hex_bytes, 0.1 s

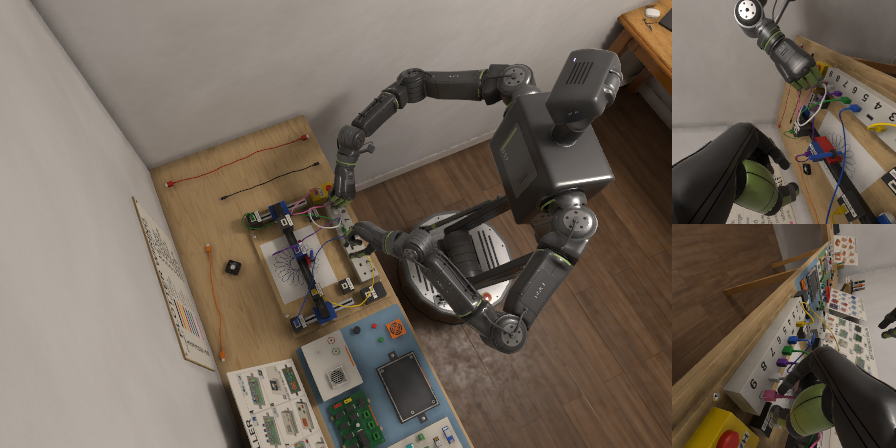R 30 1345 633, -55 81 -20, 41 5 -91, 5, tips 14 32 125, 16 62 126, 6 43 73, -10 40 63, -22 40 58. L 77 1193 420, -60 75 -27, 41 0 -91, 8, tips 15 -30 125, 15 -64 125, 6 -43 74, -10 -40 66, -21 -39 59. Base. Camera 1424, 3 92 38, 100 -3 0

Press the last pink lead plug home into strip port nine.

8018097F7800800800F15800800800800800800800800800800800800800800800800800800800800800EA4800800800800800800800800800800800800800800800800800800
